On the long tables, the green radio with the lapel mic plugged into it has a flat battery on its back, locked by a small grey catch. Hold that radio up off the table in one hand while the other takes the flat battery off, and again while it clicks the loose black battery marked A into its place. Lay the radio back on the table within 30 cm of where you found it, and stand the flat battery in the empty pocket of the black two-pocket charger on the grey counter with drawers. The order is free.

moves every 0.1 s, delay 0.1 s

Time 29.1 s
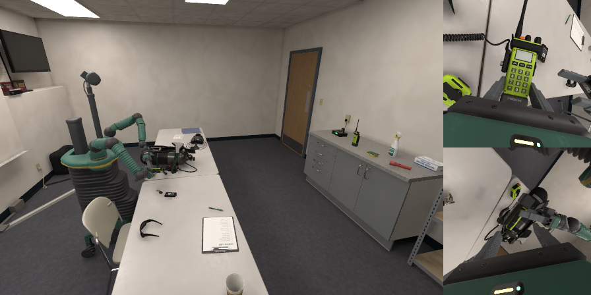C522 R345714656496529596426435516080e299636606 L336729683538576447504441419058e286629780

R482487513517503523500 L477467504474506495500e469570579
R483487512516503523500 L477467504474506495500e462567564
R483488511516503523500e500511498 L477467504474506495500e460562548
R484488511516503523500e498517493 L477468504474505495500
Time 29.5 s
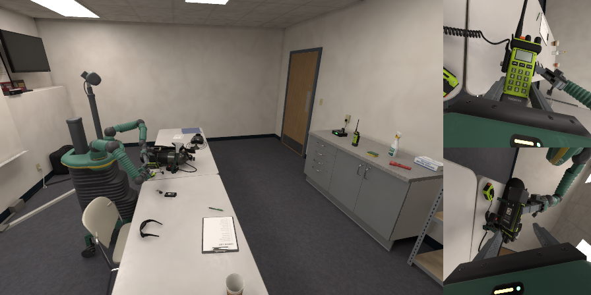C522 R339710661495504600453412501080e299643605 L327717685536549421494416446058e271656808

R485489511516503522500 L478470505476504496500
R488491509513502518500 L480475504480504496500
R491492506509502513500 L485481503486504497500
R494495504506501508500 L491488502491502498500
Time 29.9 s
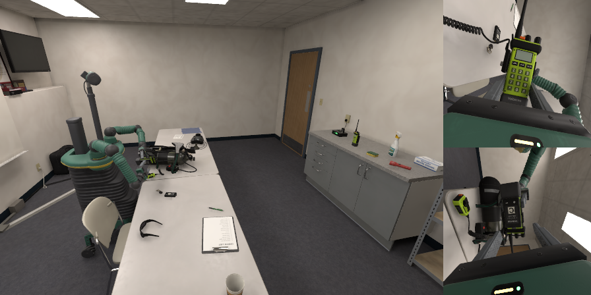C522 R334706665501483598481403483080e298648602 L319706686533520408487404475058e260669815

Le499501500
R498498501
hold
hold
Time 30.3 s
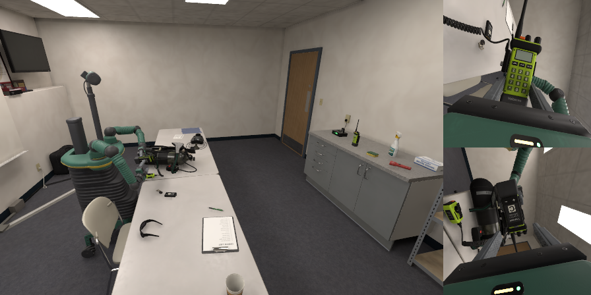C522 R333706666502479598485403479080e298649602 L317705687532515406486403480058e259669815

L498497501
hold
R499498501500500500460
R499497503500500500460
R500497505500500500460
R502496509499500500460
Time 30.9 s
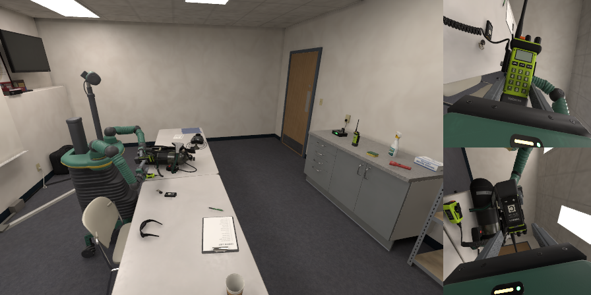C522 R333705666502479598485403479066e298649602 L317705687532515406486403479058e259669815

R504496513499500500467
R506495515
R506494515
R506494516
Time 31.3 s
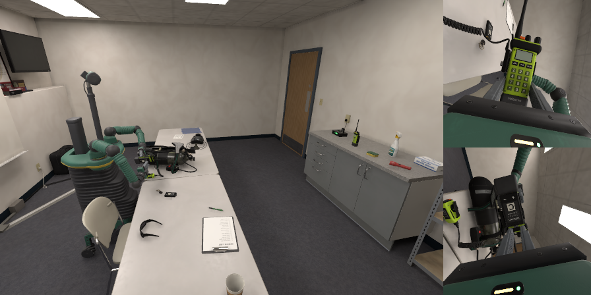C522 R335704671502479598486403480019e300647604 L317705687532515406486403479058e259669815

R505494516
R504495515500500501500
R502495515
R501495514
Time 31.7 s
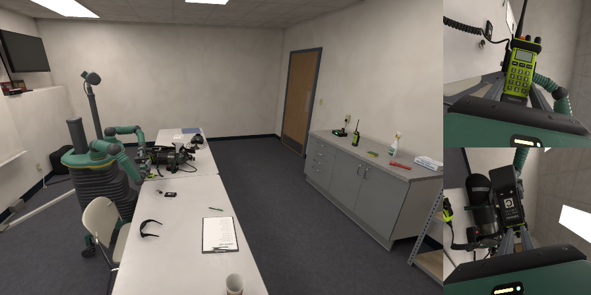C522 R338703677502479598486403480019e301647606 L317705687532515406486403479058e259669815

R499495512
R499496510
R499497509
R499497508
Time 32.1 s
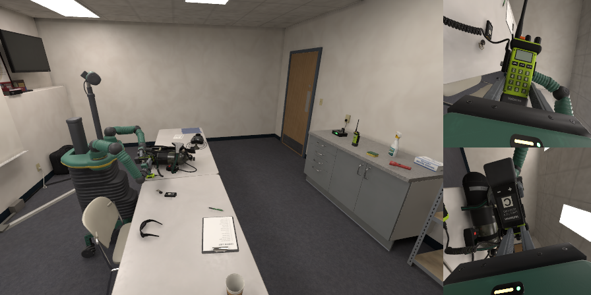C522 R339702682502479598487403480019e302645608 L317705687532515406486403480058e259669815

R498496509
R498496508
R498497506
hold
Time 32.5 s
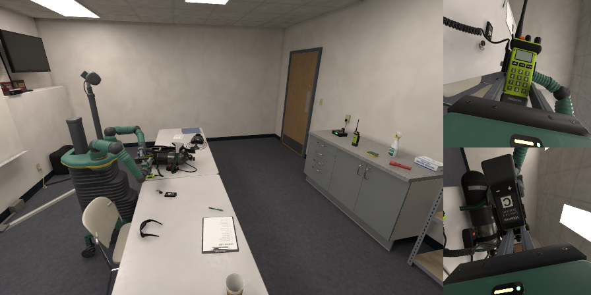C522 R339701685503480598486403480019e303645609 L317705687532515407486403479058e259670816

hold
R498497502500500500481
hold
R498497501
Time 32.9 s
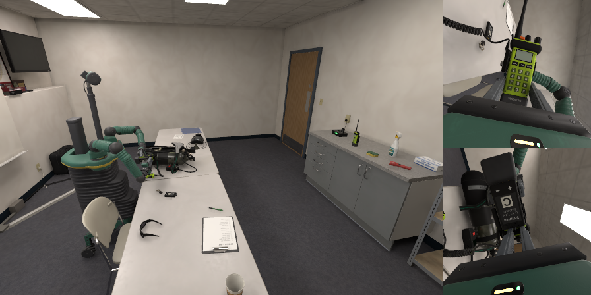C522 R339701685503480598487403481006e303644609 L317704687533514407485403480058e258670816

hold
hold
R498498501
R498498500
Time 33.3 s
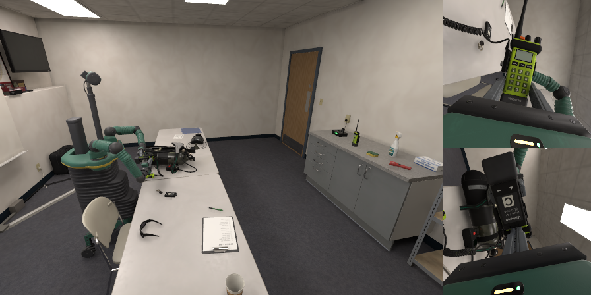C522 R339702685503480598487403481003e303645609 L317704687533514407485403480058e258670816

R498499499
R498499499
L498498500500501500500
R498499500
